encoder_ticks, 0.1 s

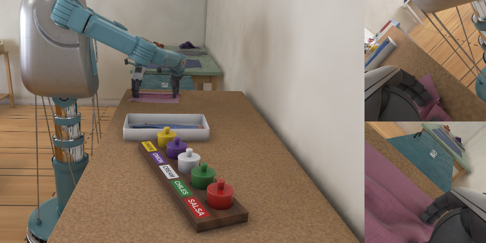R joints 69 10 -84 61 85 -45 -31, 524 41 15, 1 0 -100, 27 96 1, 41, tips 16 24 124, 21 76 125, 4 85 125. L joints 68 42 -95 108 91 -46 -49, 335 80 14, 0 0 -100, 27 96 0, 33, tips 16 -27 123, 21 -75 125, 5 -75 124. Torso joints 358. Base. Camera 152 -1648 458, 23 92 -32, 97 -23 3
2830,2158,1088,2744,3013,1540,1696,41,16,24,124,21,76,125,4,85,125,2822,2524,962,3281,3078,1521,1495,33,16,-27,123,21,-75,125,5,-75,124,358,0,0,2048

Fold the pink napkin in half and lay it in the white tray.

2829,2157,1087,2739,3014,1538,1694,41,16,23,124,21,75,125,4,81,125,2823,2523,960,3280,3075,1519,1497,31,15,-25,124,21,-71,124,5,-72,125,358,0,0,2048
